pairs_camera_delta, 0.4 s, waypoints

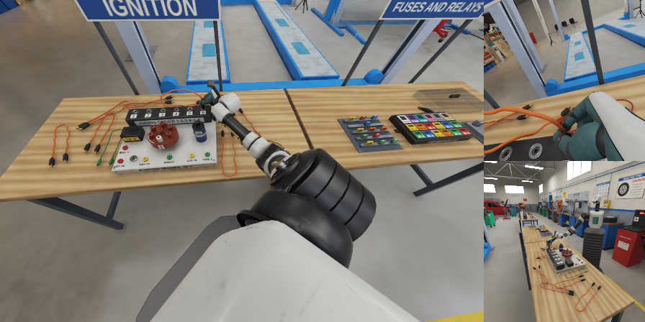R -204 -295 817, -84 19 52, 14 -83 53, 0, tips 21 44 123, 18 52 124, 7 45 63, -10 43 56, -22 42 51. Base. Head -52 55. Camera 640, 3 -56 -83

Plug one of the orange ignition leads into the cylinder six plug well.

position x=+12 y=+19 z=+25 rotation rx=-3.5 ry=+3.0 rz=-0.9 grip=+1 thumb thumb_x=-1 thumb_y=+27 thumb_z=-14 index index_x=+5 index_y=-26 index_z=-15 middle middle_x=+0 middle_y=+0 middle_z=+0 ring ring_x=+0 ring_y=-1 ring_z=+0 little little_x=+0 little_y=+0 little_z=+0 | base forward=+0 left=+0 turn_left=+0.0
